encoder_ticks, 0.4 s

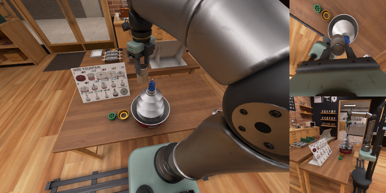R joints -17 -7 -2 96 0 90 -26, 381 88 452, 0 0 -100, 65 -76 0, 46. Torso joints 444. Base. Camera 8 138 710, 63 -10 -77, -16 -99 0
1854,1972,2023,3144,2045,3077,1753,46,444,0,0,2048

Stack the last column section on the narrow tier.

1893,1975,1974,3100,2041,3118,1692,36,444,0,0,2048
